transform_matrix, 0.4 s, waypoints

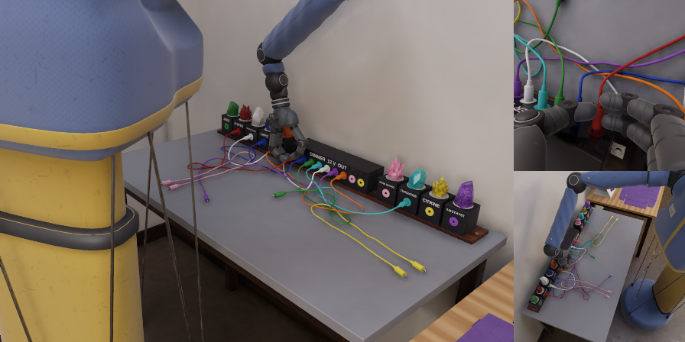R 745 -225 38, -22 -30 -93, 32 88 -36, 3, tips 0 -14 158, 15 9 161, -15 14 161. Base. Camera -837 -649 723, 86 30 -41, 34 -94 2
matrix: -0.920 0.324 -0.219 0.745 0.379 0.876 -0.299 -0.225 0.095 -0.358 -0.929 0.038; gripper: 0.003; thumb: 0.000 -0.014 0.158; index: 0.015 0.009 0.161; middle: -0.015 0.014 0.161
base: 0.000 0.000 0.000

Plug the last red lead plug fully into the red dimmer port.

matrix: -0.920 0.325 -0.219 0.749 0.380 0.875 -0.299 -0.226 0.094 -0.358 -0.929 0.040; gripper: 0.020; thumb: 0.000 -0.022 0.159; index: 0.015 0.020 0.160; middle: -0.015 0.021 0.160
